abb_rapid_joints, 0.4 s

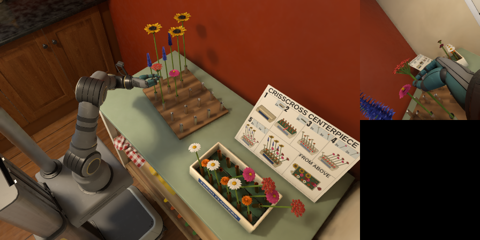R joints -17 30 28 110 78 -102 39, 514 119 233, 98 -18 -3, -18 -97 13, 0, tips 12 32 104, 14 47 105, 6 37 58. Torso joints 540. Base. Camera 51 -544 1017, 39 43 -81, 74 -68 -1
MoveAbsJ [-17.1,30.1,28.0,110.3,77.7,-101.7,38.9], vmax, fine, tool0;
g_MoveTo 0.0;
Set_thumb [12.4,31.7,104.2];
Set_index [13.7,47.1,104.9];
Set_middle [5.6,37.0,57.6];
Set_torso [540.2];
Set_base [0.0,0.0,0.0];

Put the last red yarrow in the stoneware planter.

MoveAbsJ [-16.8,24.1,29.2,107.8,79.1,-100.1,31.1], vmax, fine, tool0;
Set_thumb [12.8,34.6,103.0];
Set_index [14.2,43.8,103.8];
Set_middle [5.5,37.0,57.4];
